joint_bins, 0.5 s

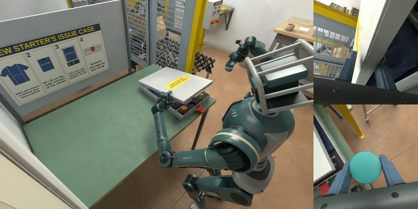R joints 106 96 -70 120 -92 107 47, 338 -474 294, 35 -18 -92, -45 -89 0, 51. L joints 46 20 -46 84 99 -44 -133, 553 -60 149, 24 -95 -20, -21 15 -97, 33. Torso joints 347. Base. Camera 74 671 907, 45 -55 -70, -76 -65 2

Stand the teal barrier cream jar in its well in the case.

128 128 128 128 128 128 128 104 157 124 127 120 124 117 184 76 128 128 128 128
